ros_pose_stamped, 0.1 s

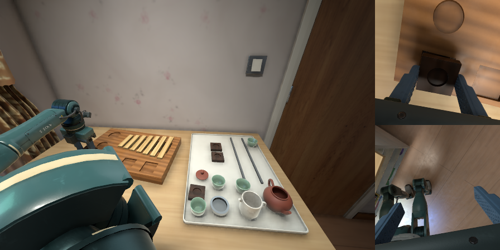R 336 -344 1115, 0 0 -100, 0 -100 0, 110. L 70 731 874, 2 13 -99, 60 -79 -9, 55. Base. Head 50 29. Camera 88 69 1269, 57 67 -48, 76 -65 0
right_pose: {position: {x: 0.3355, y: -0.3438, z: 1.1153}, orientation: {x: -1.000, y: 0.000, z: 0.000, w: 0.000}}
right_gripper: {position: 0.1100}
left_pose: {position: {x: 0.0703, y: 0.7307, z: 0.8742}, orientation: {x: -0.947, y: -0.315, z: -0.032, w: 0.058}}
left_gripper: {position: 0.0553}
base: {forward: 0.0000, left: 0.0000, turn_left: 0.000}
head: {pan: 0.864, tilt: 0.500}

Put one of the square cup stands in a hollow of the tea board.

right_pose: {position: {x: 0.3357, y: -0.3440, z: 1.1148}, orientation: {x: -1.000, y: 0.000, z: 0.000, w: 0.000}}
left_pose: {position: {x: 0.0650, y: 0.7358, z: 0.8718}, orientation: {x: -0.946, y: -0.316, z: -0.031, w: 0.060}}
left_gripper: {position: 0.0453}
base: {forward: 0.0001, left: -0.0001, turn_left: 0.000}
head: {pan: 0.866, tilt: 0.500}
